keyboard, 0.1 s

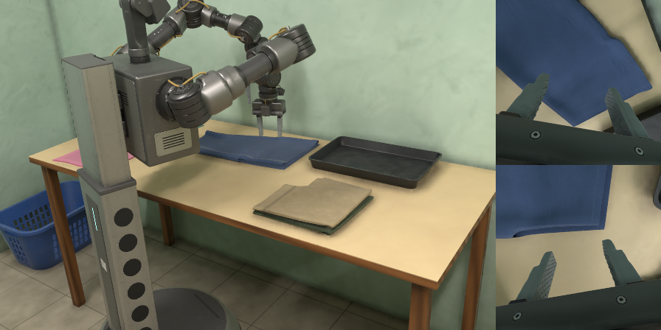R 41 664 1828, 1 100 -1, 94 -1 -34, 60. L 11 599 2043, 0 100 -1, 99 0 11, 72. Base. Camera 797, -2 39 92, 100 6 0

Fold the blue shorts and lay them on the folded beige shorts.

R> a10 f2 w6 e1 L> d2 f8 w4 e3 x4
